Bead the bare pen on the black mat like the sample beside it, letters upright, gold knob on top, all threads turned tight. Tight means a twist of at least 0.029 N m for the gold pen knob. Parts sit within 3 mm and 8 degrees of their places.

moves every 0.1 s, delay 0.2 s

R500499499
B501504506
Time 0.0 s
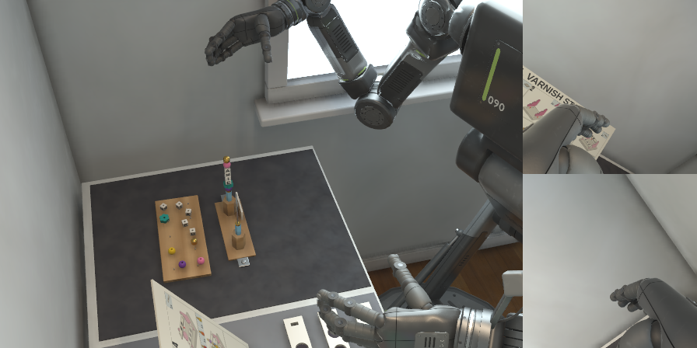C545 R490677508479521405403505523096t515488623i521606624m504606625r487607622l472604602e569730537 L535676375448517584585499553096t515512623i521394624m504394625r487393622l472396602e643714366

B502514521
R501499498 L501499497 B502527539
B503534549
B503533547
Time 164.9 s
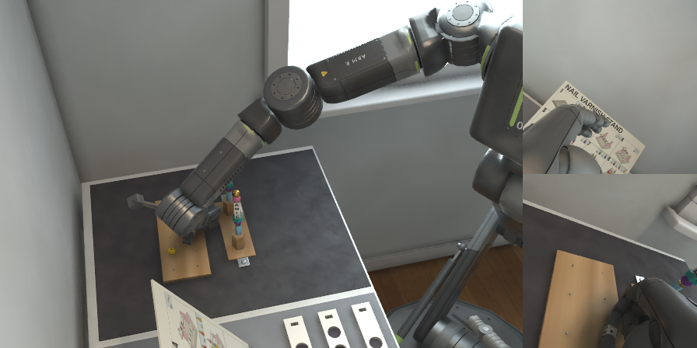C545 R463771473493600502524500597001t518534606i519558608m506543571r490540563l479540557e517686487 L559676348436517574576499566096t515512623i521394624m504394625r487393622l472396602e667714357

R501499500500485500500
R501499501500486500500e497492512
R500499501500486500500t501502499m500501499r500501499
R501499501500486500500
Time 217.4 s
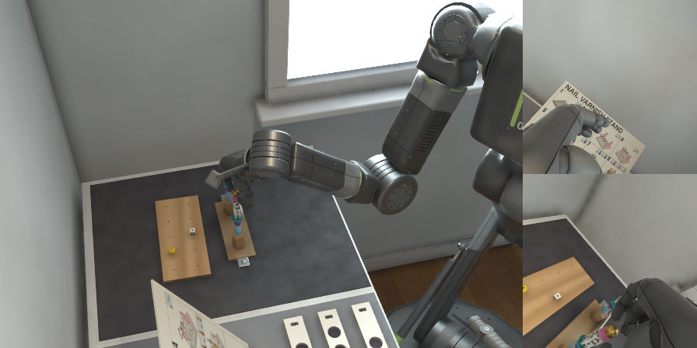C545 R489734467500600500449500586016t517525606i517569608m507544574r490540566l478539559e564728470 L559676348436517574576499566096t515512623i521394624m504394625r487393622l472396602e667714356

hold
hold
R501498501
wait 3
R499499501500499500500i500499500
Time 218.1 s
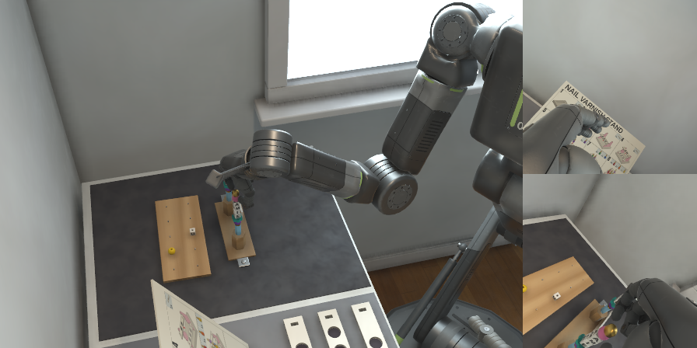C545 R489734467500600500449500586016t517525606i517569608m507544574r490540566l478539559e564728470 L559676348436517574575499566096t515512623i521394624m504394625r487393622l472396602e667714356

R499499501500497500500t500503499i500497499m500500499r500500499l501500499
R499499501500486500500t500502500i500498500m500500501r500500501l501500500
R499499502500473500500i500499500m500500501r500500501
R499499502500459500500t500503500i500497499m500500499r500500499l500500499
R500499502500449500500t500499500i500499500m499500500r500501500l500499500
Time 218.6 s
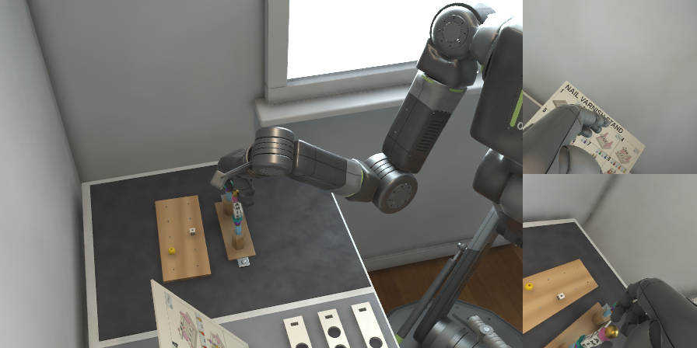C545 R488734467500600500438500578013t517527606i517567608m507544574r490540566l479539559e564728471 L559676348436517574575499566096t515512623i521394624m504394625r487393622l472396602e667714356

R500499501499445500500t500502499i500497499m500500499r500500499l500500499e507509548
R499499501499444500500t500499501i500501501m500500501r500500501l500500501
R499499500499443500500
R499499500499444501500
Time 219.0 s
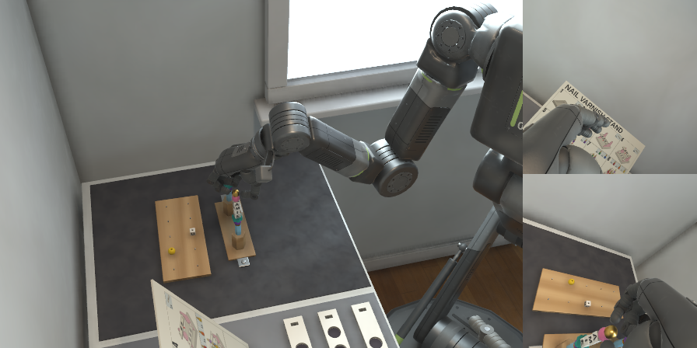C545 R488734467501600500402501518011t517529606i518565607m506544573r490540565l479539559e568733487 L559676348436517574576499566096t515512623i521394624m504394625r487393622l472396602e667714356

R499499500499443500500
R499499499499443500500
R499499499499444500500e473482530
R500499499499443500500
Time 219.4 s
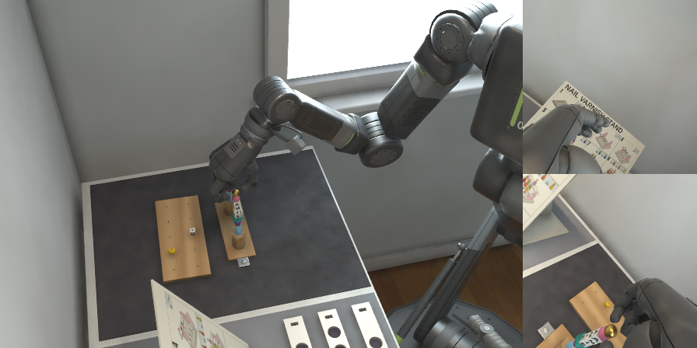C545 R488734467500600501419501441012t517528607i518566608m506544574r490540566l479539560e564731506 L559676348436517574576499566096t515512623i521394624m504394625r487393622l472396602e667714356

R500499499499443499500
R500498498499443499500e459465523
R501498498499444499500e455454527
R501499499500443499500e453445524
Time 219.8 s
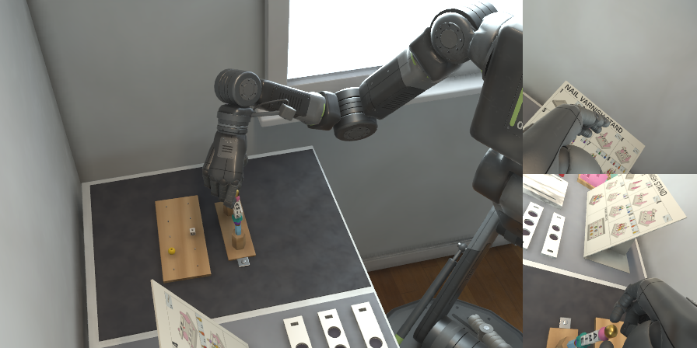C545 R487734466500600501487501401012t517528607i518566608m506544574r490540566l479539560e551722517 L559676349435517574575499566096t515512623i521394624m504394625r487393622l472396602e667714356

R501500501500444499500e456450506
R501499501499444499500e463463485
R502498499499445499500e468469476
R502498499500447500500e472468477
